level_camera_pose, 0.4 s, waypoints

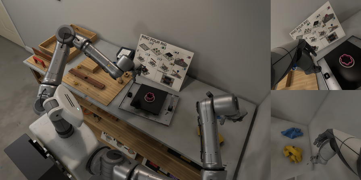R 422 800 485, 0 100 1, 92 0 40, 46, tips 14 20 134, 25 82 135, 6 82 135, -11 43 71. L 6 936 889, 1 100 0, -46 0 -89, 27, tips 14 -21 134, 16 -80 136, 7 -47 80, -11 -43 71. Base. Camera 2002, 0 77 64, 100 0 0
R605700371500600501592500540046t500500500i500500500m500500500r500500500 L502734472501600500454500411027t500500500i500500500m500500500r500500500 B500500500

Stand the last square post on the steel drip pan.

R605700371500600500592500540046i500499501 L473732501500600500446500416026r500500499
